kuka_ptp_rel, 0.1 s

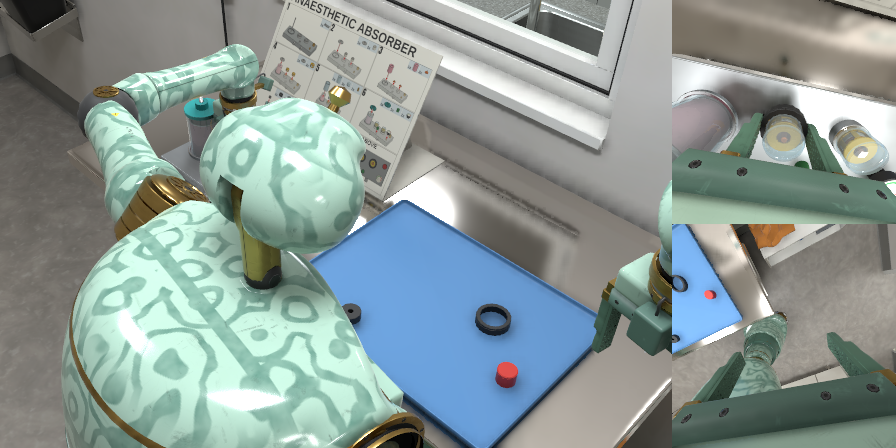R joints 141 61 -95 118 -109 141 -170, 331 -279 361, 0 0 -100, -5 -100 0, 110. L joints 52 84 -54 74 118 -98 26, 382 637 61, 0 0 -100, 14 -99 0, 56. Torso joints 356. Base. Camera -208 -497 993, 44 61 -66, 81 -58 0

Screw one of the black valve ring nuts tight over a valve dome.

L: GRIP(44.6)
